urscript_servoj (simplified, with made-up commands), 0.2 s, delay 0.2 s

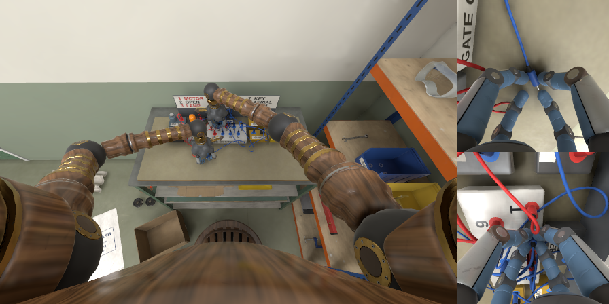R joints 0 59 -74 50 50 -82 95, 791 63 85, 8 -7 -99, 70 -70 10, 7, tips 0 -13 178, 13 -1 179, 0 13 180, -14 0 178. L joints 47 59 -111 102 54 -79 132, 574 142 38, 0 0 -100, -39 -92 0, 30, tips 0 25 178, 24 1 179, 0 -25 178, -25 0 178. Torso joints 572. Base. Head 0 60. Camera 106 2 920, 50 0 -87, 0 -100 0
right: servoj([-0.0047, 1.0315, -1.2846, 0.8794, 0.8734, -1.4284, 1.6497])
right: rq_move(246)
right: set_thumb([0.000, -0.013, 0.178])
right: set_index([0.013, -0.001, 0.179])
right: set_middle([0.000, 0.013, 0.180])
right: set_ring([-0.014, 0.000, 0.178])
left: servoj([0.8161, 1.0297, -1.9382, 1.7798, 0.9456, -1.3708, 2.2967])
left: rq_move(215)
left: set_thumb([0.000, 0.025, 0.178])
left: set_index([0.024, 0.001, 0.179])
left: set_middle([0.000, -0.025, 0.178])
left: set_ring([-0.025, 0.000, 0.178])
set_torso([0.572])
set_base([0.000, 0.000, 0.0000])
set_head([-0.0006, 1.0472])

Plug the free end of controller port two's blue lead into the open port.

right: servoj([0.0000, 1.0327, -1.2843, 0.8922, 0.8730, -1.4360, 1.6545])
right: rq_move(170)
right: set_thumb([0.000, -0.042, 0.179])
right: set_index([0.042, 0.000, 0.179])
right: set_middle([0.000, 0.042, 0.178])
right: set_ring([-0.047, 0.000, 0.178])
left: servoj([0.8317, 1.0038, -1.9210, 1.7880, 0.9317, -1.4071, 2.4209])
left: rq_move(208)
left: set_thumb([0.000, 0.028, 0.179])
left: set_index([0.028, 0.001, 0.179])
left: set_middle([0.000, -0.026, 0.179])
left: set_ring([-0.028, 0.001, 0.179])
set_base([0.000, 0.000, 0.0001])
set_head([0.0014, 1.0476])
